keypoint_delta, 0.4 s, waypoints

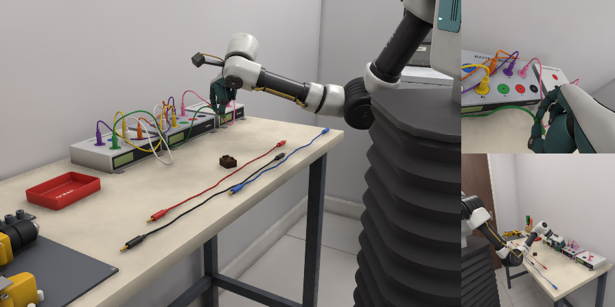R -39 312 1217, -11 99 9, -28 -12 95, 1, tips 18 35 106, 20 57 108, 7 45 63, -11 43 56, -22 42 51. Base. Camera 390, 0 33 94, 100 1 0

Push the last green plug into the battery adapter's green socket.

R478486522432484491438485483t501509496i500491495m500500500r500500500l501500501 B500500500
